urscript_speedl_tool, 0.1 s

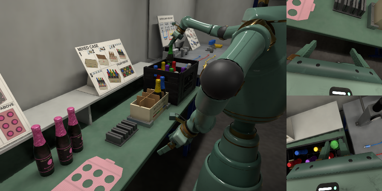R 229 256 1591, -46 84 29, 53 0 85, 30. L 104 526 661, -56 77 32, 49 0 87, 110. Base. Camera 610, 0 41 91, 100 -1 0

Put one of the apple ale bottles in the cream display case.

speedl(in_tool([0.137, -0.004, -0.203, 0.00, 0.00, 0.00]), a=5) # right
rq_move(255) # right
speedl(in_tool([0.000, 0.000, 0.000, 0.00, 0.00, 0.00]), a=5) # left
rq_move(0) # left
set_base([0.000, 0.000, 0.00])
